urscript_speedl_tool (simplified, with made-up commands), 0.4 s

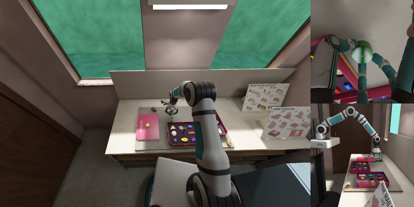R 155 824 598, 0 100 1, 96 0 28, 39, tips 0 -27 147, 106 -34 135, 16 22 147, -16 23 147, -104 -34 136. Base. Camera 921, 0 76 66, 100 0 0

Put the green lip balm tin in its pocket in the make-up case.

speedl(in_tool([-0.262, 0.097, 0.001, 0.01, 0.00, 0.44]), a=5)
rq_move(215)
set_thumb([0.000, 0.000, 0.000])
set_index([-0.002, 0.001, 0.001])
set_middle([0.000, 0.000, 0.000])
set_ring([0.000, 0.000, 0.000])
set_little([0.000, 0.000, 0.000])
set_base([0.000, 0.000, 0.000])
